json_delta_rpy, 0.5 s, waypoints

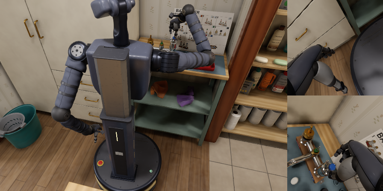R 555 -237 1043, -1 3 -100, 85 52 0, 29, tips 15 16 125, 15 77 125, 7 43 74, -10 40 66, -21 39 60. L 68 242 409, 0 0 -100, -100 0 0, 96, tips 15 12 123, 21 -106 124, 4 -106 125, -13 -107 122, -28 -104 102. Base. Camera -770 -228 1673, 72 10 -68, 16 -99 1

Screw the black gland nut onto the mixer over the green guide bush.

{"right": {"position": {"x": -15.7, "y": -96.0, "z": -25.6}, "rotation": {"roll": -1.6, "pitch": -0.5, "yaw": -13.2}, "thumb": {"thumb_x": 0.1, "thumb_y": -0.3, "thumb_z": 0.0}, "index": {"index_x": 0.0, "index_y": 0.1, "index_z": 0.0}, "middle": {"middle_x": -0.4, "middle_y": -0.1, "middle_z": -0.2}, "ring": {"ring_x": -0.1, "ring_y": -0.1, "ring_z": -0.1}, "little": {"little_x": 0.2, "little_y": 0.5, "little_z": -0.3}}, "left": {"position": {"x": 0.0, "y": 0.2, "z": -0.1}}}
